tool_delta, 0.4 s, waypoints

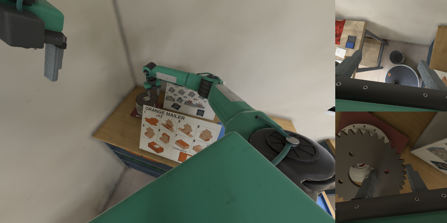R -103 560 648, 2 100 0, 93 -2 38, 56. L -248 96 151, -56 80 -21, 25 40 88, 110. Base. Head -30 49. Camera 714, 0 75 66, 100 0 0

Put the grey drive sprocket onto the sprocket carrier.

R518477522502501500488 L500499500 B500500500 E501500
